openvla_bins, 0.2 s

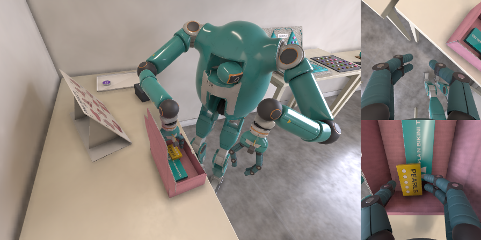R -50 136 824, -4 75 66, -89 27 -36, 59, tips 0 -61 146, 12 15 146, -12 15 147. L 225 172 674, -23 87 43, -83 -40 38, 33, tips 0 26 145, 12 -24 146, -12 -24 146. Base. Camera 699, 4 -75 -66

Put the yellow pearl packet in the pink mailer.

127 135 135 128 128 128 118 128 128 128 128 128 128 128 128 128 128 128 128 128 128 128 66 128 128 128 128 128 128 128 128 128 128 128 128
